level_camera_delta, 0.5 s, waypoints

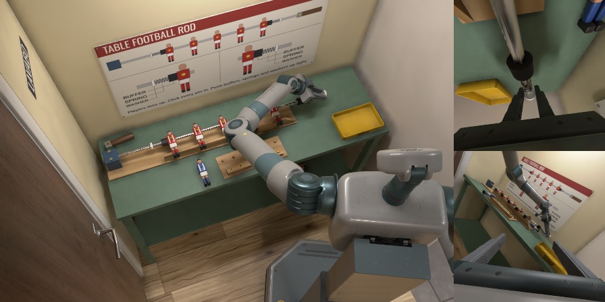R 592 1678 774, -73 12 67, 55 -48 68, 128. L 417 1724 1193, 70 67 25, -33 0 94, 29. Base. Camera 1791, -1 89 46, 100 1 0

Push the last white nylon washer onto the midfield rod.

R500500500 L400500464500500500471 B500500500
